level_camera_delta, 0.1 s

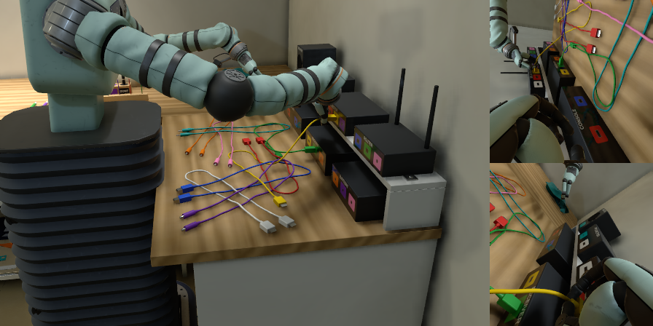R 196 413 1118, 16 96 21, 5 -22 97, 0, tips 15 33 89, 16 44 91, 5 38 53. L 49 410 1492, 58 79 19, -31 1 95, 7, tips 14 -25 90, 15 -54 91, 5 -36 63. Base. Camera 531, -1 43 90, 100 2 0

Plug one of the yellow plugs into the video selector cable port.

R507500499500500500501t501513493i502489493m500500500 L500500500500500500501t500500500i500500500m500500500 B500500500
